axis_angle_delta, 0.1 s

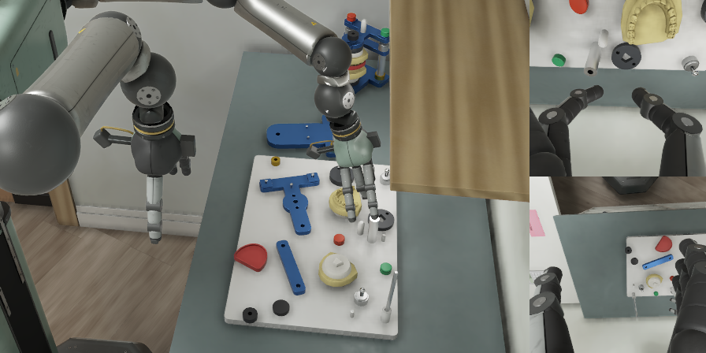R 351 -135 379, 0 0 -100, 0 100 0, 126, tips 0 -75 145, 23 74 147, 0 74 147, -23 74 147. L 704 169 140, 37 -4 -93, 10 100 0, 32, tips 0 26 145, 23 -103 129, 0 -24 146, -23 -103 129. Base. Camera 585 -939 1223, -6 72 -70, 100 9 0

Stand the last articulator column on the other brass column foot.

right position: 0.0 0.0 0.0
left position: 1.1 -3.7 -1.3; rotation: -0.45 -0.89 -0.12 0.2; gripper: 3.2; thumb: 0.0 0.0 0.0; index: 0.0 0.0 0.1; middle: 0.0 0.0 0.0; ring: 0.0 0.0 0.0
base: 0.0 0.0 0.0
